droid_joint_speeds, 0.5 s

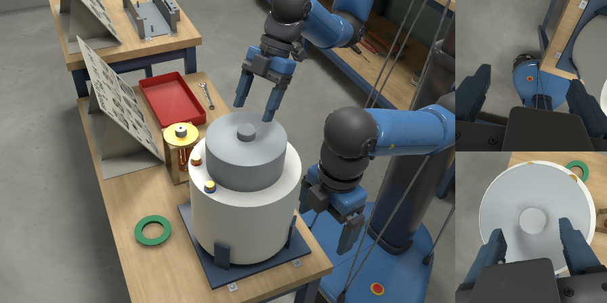R joints -18 7 120 0 -100 0, 518 -69 1112, 44 15 -88, 32 -95 0, 66. L joints 0 22 93 0 -115 0, 553 216 1053, 0 0 -100, 0 -100 0, 94. Torso joints 836. Base. Camera 955 526 1691, -38 -61 -69, -85 52 1

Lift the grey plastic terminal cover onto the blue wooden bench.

[0.01, -0.02, -0.28, 0.01, 0.31, -0.01, 0.34, 0.00, 0.00, 0.00, 0.00, 0.00, 0.00, 0.00, 0.000, 0.000, 0.000, 0.000]
